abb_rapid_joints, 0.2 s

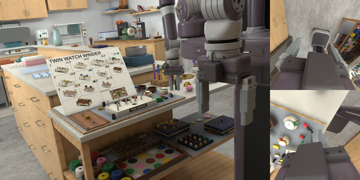R joints 114 33 47 111 0 -11 37, -32 -402 58, 0 0 -100, -50 87 0, 24. L joints -2 25 22 110 0 23 2, 405 175 195, 0 0 -100, 0 -100 0, 94. Torso joints 785. Base. Camera 842 469 401, -56 -79 -26, -79 60 -10
T_ROB_R: MoveAbsJ [113.5,33.1,47.2,110.8,-0.2,-11.0,36.7], vmax, fine, tool0;
T_ROB_R: g_MoveTo 24.2;
T_ROB_L: MoveAbsJ [-2.2,25.0,22.2,109.8,0.0,23.1,2.2], vmax, fine, tool0;
T_ROB_L: g_MoveTo 94.0;
Set_torso [784.8];
Set_base [0.0,0.0,0.0];

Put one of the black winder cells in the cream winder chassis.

T_ROB_R: MoveAbsJ [112.3,32.9,46.1,110.2,0.0,-9.1,29.6], vmax, fine, tool0;
